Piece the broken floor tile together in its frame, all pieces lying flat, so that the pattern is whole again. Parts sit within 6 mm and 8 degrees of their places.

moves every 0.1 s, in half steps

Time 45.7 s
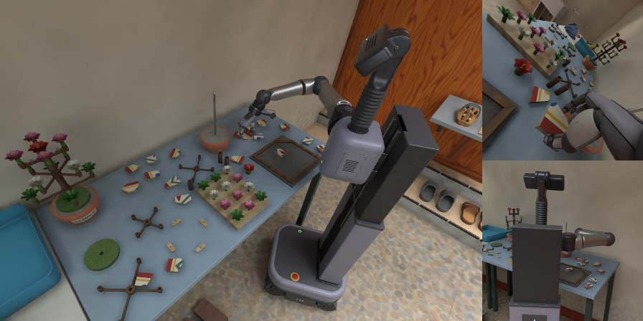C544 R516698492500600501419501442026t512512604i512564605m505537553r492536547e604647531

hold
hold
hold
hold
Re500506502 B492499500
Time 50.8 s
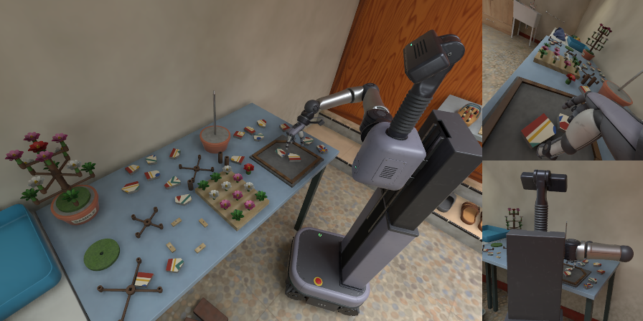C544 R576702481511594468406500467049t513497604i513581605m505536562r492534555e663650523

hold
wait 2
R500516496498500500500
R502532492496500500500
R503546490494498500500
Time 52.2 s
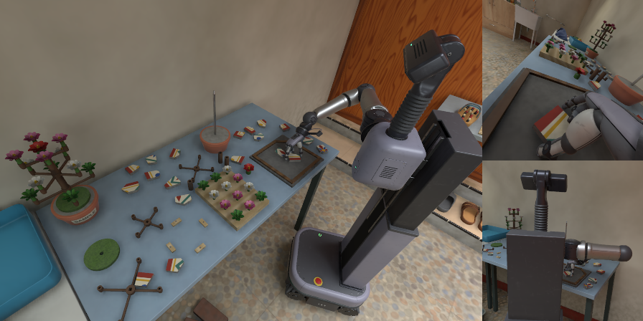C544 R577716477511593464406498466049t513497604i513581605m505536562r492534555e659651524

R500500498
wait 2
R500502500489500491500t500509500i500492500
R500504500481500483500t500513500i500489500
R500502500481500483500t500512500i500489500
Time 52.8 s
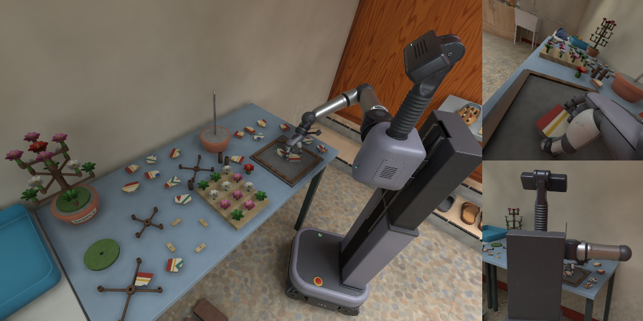C544 R577717477515590459406501466037t513505604i513574605m505536562r492534555e658651524

Rt500499500i500498500
Rt500504500i500496500m500500499r500500499
R500496498t501510500i501490500m500500498r500500498
R500476498t501515500i501486500m500500497r500500497
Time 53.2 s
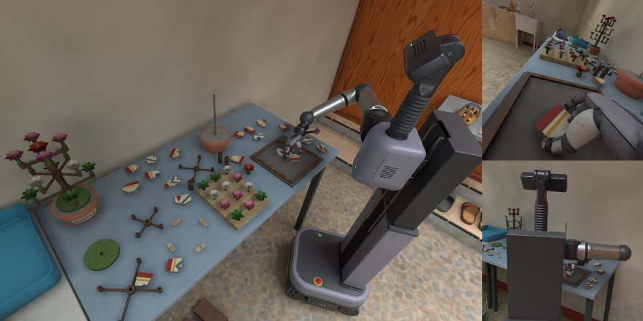C544 R577716477518588456406502466036t512505604i513572606m505536561r492534554e657651524

R500452498502496500500m500500497
R500432500502478502500t501515499i501485499m500500497r500500498
R502422500502454502500m500500497r500500498
R502428502504430504500r500500498
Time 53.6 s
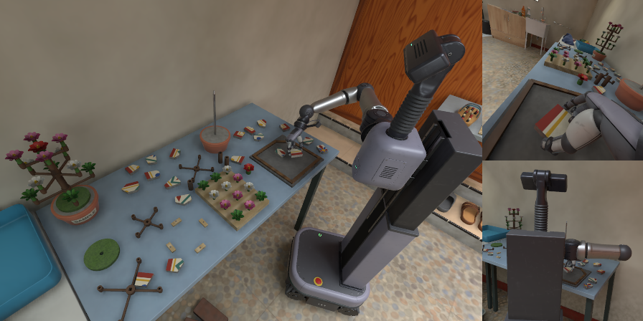C544 R578707477523588459411502454036t512506605i513572606m505536557r492534551e657650524

R504440504504410504500m500500497r500500498
R511454509504400504500
R517462513502394506500m500500498r500501498
R523472517502394506500
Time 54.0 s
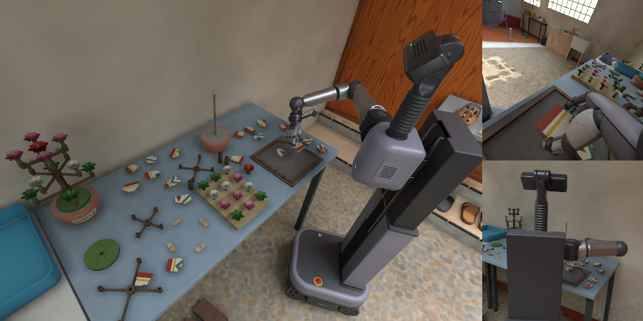C544 R580700479538590478447502415036t512506605i513572606m505536554r492534549e646649526

R527480521500394506500t502515499m500501498r500501498
R529488522500394506500
R531496524500394506500
R533504524498392506500
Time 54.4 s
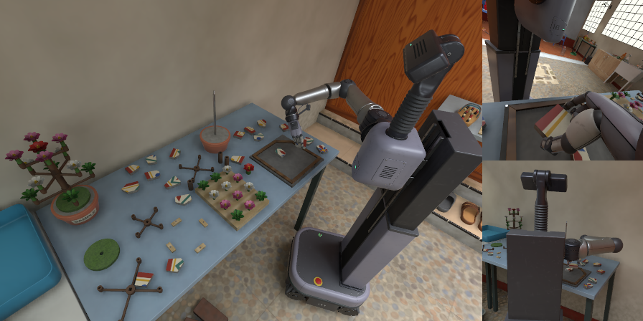C544 R585698484540592502501501400036t513506605i513572606m505537553r492535548e635647525

R533510522498392506500r500501499
R529518520496394506500
R525526517496394504500
R521532511496396504500
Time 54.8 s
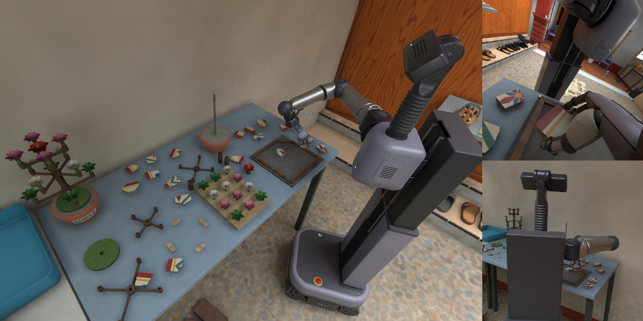C544 R589702488530593521556500417036t513506605i513572606m505537553r492536547e627646524

R514538505496402504500e459518490
R510540501496424502500e467516490
R506540500496446500500e474510493
R502530500498470500500e482500495
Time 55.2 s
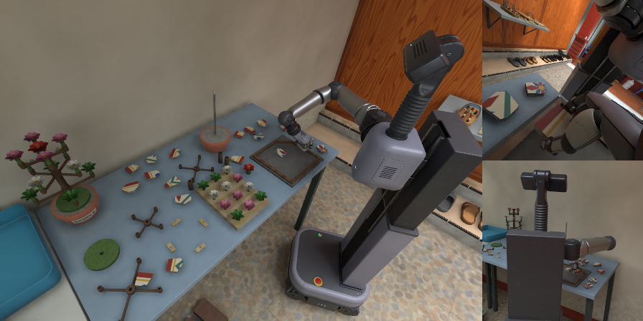C544 R590708489519594529584500446036t513506605i513572606m505537553r492536547e621648522

R502520498e490498499
Re496500498
hold
hold
hold
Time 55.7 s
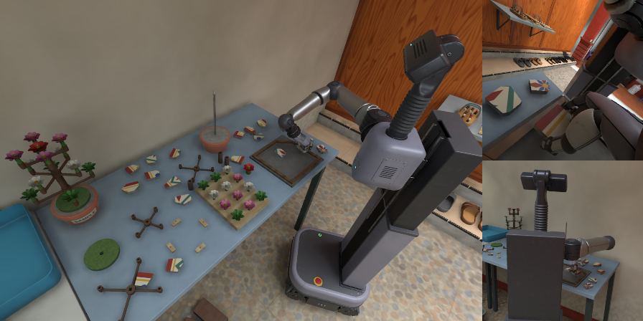C544 R590710489518594530586500449036t513506605i513572606m505537553r492536547e620648521

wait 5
R500504496
R498510496502502500500
R498516496
R498518498
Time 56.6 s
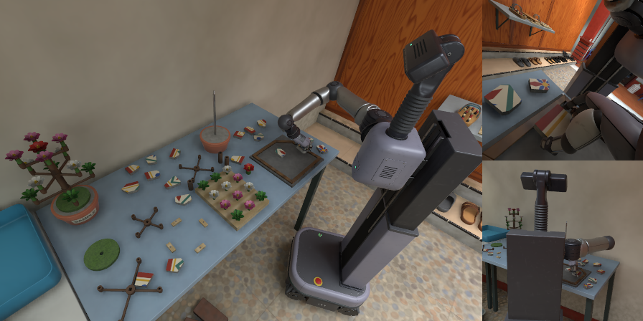C544 R590711489518594530586500449036t513506605i513572606m505537553r492536547e619648521

R500514498
R500512496
R500510496
R500512496
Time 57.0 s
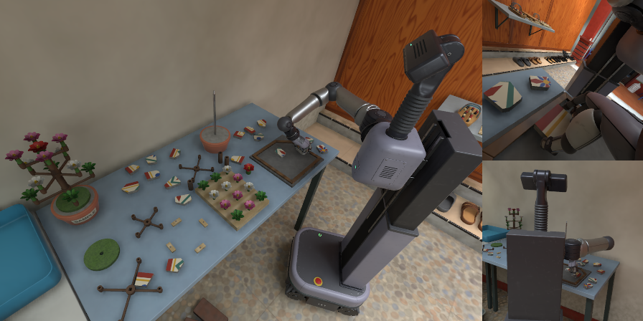C544 R590714489518594530586500449036t513506605i513572606m505537553r492536547e619649521

R500512500
R502512500
hold
hold
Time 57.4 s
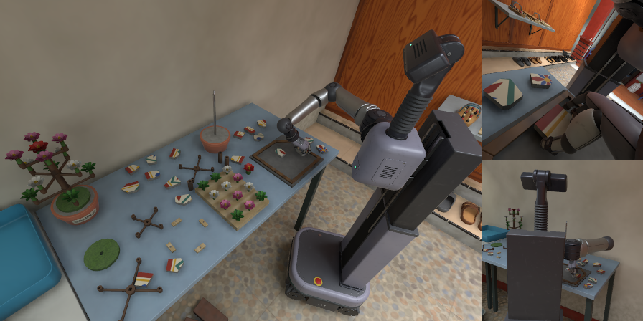C544 R590716489518594530586500449036t513506605i513572606m505537553r492536547e618650521

hold
hold
R500500498t500508500i500493500
Rt499500500i500499500
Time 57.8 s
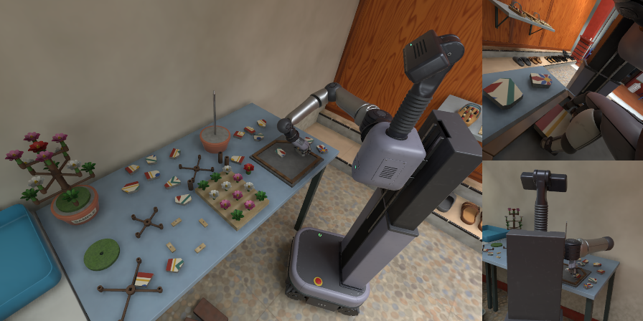C544 R590716489518594530586500449036t513506605i513572606m505537553r492536547e618650521

Rt500498500i500501500
R500492498t500497500i500502500
R500474500i500502500
R498454508500506500500
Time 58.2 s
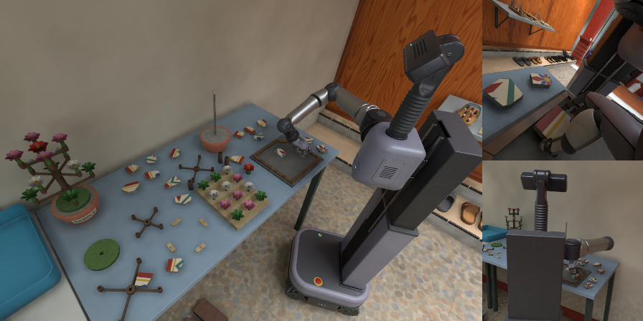C544 R590715489518594530586500449041t513503605i512575606m505537553r492536547e618649521

R492446529500526500500t500499500i500501500m500499504r500499503
R483448551500550500500i500501500m500499506r500498505
R476462571500570500500i500502500m500499506r500498506
R472474582500584500500m500500505r500499505
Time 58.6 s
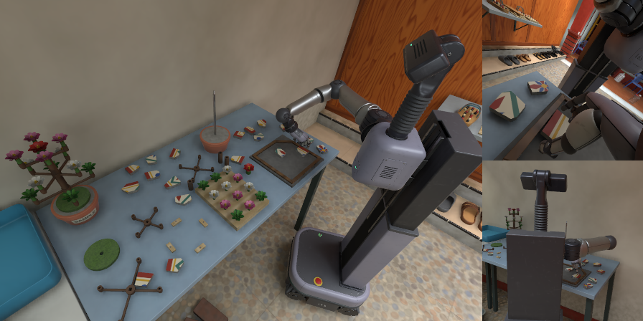C544 R588707495523594526574500432042t513502605i512576606m505536558r492534551e624647523

R471486588500590500500m500500504r500500504
R471492590500592500500
R471496592500592500500
R471498592500592500500e526510507
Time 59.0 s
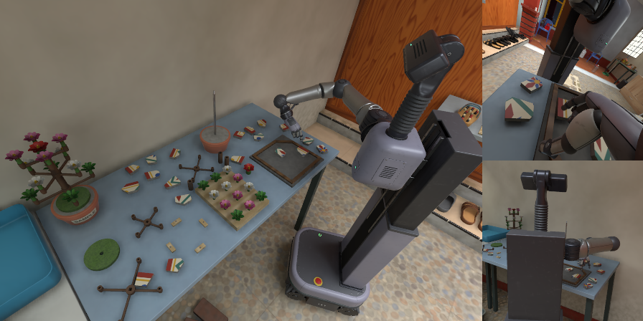C544 R584706509533594511533500405042t513502605i512577606m505536562r492534555e629647524

R473498592502592500500e524510507
R473498592502592502500e520510505
R475498592502592502500e518508503
R475498590502592502500
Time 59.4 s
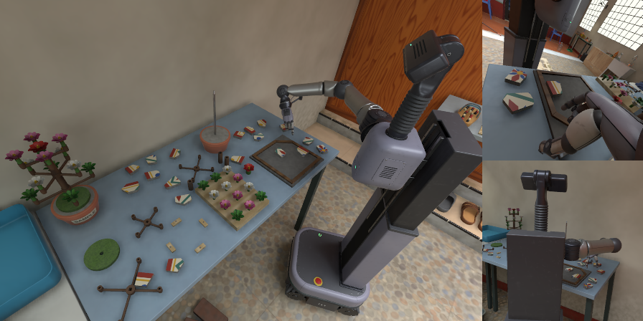C544 R579706523534594494483500401042t513502605i512577606m505536562r492534555e633648525

R475498590500592500500
R475498590500592500500
R475502588500590500500
R479504583502586502500
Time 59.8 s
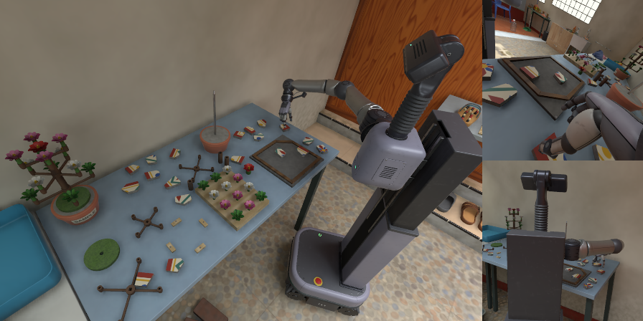C544 R575706536527594478438500422042t513502605i512577606m505536562r492534555e634649525

R482508569502572502500
R489510551502556502500
R492508529502534500500
R497504514500518500500
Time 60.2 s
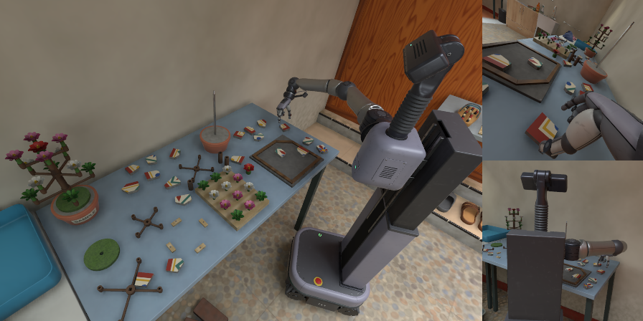C544 R573707546518594471415500447042t513502605i512577606m505536562r492534555e636650525

R498500504
R500498500500502500500
hold
hold
R504514492
